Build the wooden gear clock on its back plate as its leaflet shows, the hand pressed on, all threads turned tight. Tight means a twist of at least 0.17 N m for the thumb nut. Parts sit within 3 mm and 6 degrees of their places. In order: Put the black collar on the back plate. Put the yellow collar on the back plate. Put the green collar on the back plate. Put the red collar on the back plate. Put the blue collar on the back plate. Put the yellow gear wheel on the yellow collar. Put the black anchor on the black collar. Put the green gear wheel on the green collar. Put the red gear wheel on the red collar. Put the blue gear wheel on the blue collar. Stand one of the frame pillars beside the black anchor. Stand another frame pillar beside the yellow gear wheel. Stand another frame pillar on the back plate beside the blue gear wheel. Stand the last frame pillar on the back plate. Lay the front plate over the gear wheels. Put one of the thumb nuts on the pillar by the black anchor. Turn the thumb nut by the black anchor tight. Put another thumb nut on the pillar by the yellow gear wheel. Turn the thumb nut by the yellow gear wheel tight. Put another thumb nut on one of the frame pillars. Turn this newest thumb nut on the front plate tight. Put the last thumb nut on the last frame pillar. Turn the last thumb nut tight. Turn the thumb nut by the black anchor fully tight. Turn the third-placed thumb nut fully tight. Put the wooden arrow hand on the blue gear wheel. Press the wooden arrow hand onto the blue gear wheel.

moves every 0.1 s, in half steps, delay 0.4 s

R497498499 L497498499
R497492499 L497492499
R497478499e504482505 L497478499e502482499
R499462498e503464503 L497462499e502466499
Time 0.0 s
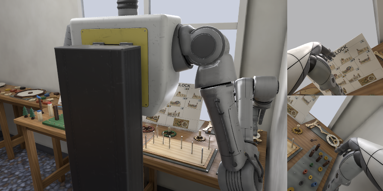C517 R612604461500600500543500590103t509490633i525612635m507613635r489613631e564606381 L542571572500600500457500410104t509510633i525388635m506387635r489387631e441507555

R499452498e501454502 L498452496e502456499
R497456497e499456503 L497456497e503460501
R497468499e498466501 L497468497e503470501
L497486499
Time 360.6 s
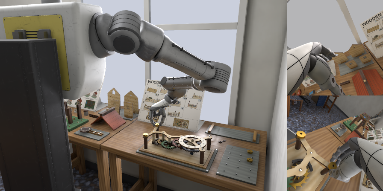C517 R515630533499600499404500527016t516534634i526567635m507565635r489544565e564547452 L427561593500600500467500406104t509510633i525388635m506387635r489387631e331493550

R500500494502528506500t504534485
R500500494503534507500t504535485m499485493r500501499
R499500492505532507500t504534485r500501499
R498500494504520505500t504534485
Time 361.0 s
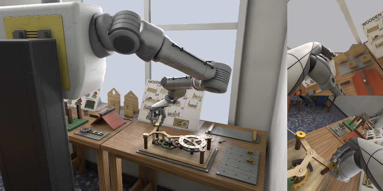C517 R515630533499600500406499534014t516535634i526566635m507564634r489545561e564548450 L427561593500600500467500406104t509510633i525388635m507387635r489387631e331493550

Rt504534485m499484492
Rt504534485
Rt504534485
R497500497500506500500t504534485
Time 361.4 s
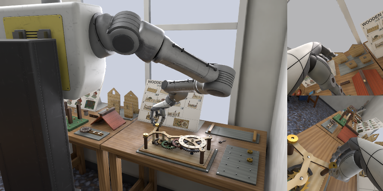C517 R515630532495600503413494549014t516535634i527566635m506564635r489546560e566549444 L427561593500600500467500406104t509510633i525388635m506387635r489387631e331493550

R498500494500518500500t504534485
R496500495500530500500t504534485i496482493
R496500495500534500500t503534485
R496500495500532500500t504534485
R495500493500520500500t503534485
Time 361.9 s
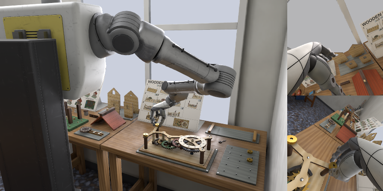C517 R515630532495600503414494552014t516535634i527566635m506564635r489546560e566550442 L427561593500600500467500406104t509510633i525388635m506387635r489387631e331493550

Rt503534485
Rt503533485i496481493m500489495
Rt503533485i496480492
Rt502523492i497487496m500493497
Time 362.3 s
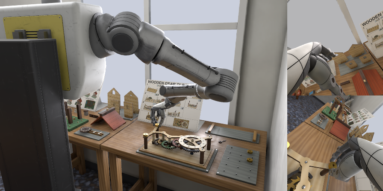C517 R515630533496600504428495569012t516536634i527567635m506561633r489546560e565553437 L427561593500600500467500406104t509510633i525388635m506387635r489387631e331493550

Rt500505499i499497499m500498499
Rt500499500i499500500m500500499
Ri500501500m500500499
Rt500500499m500500499
Rt500500499i500501500m500501500
R493500494t500497500i500504500m500503500
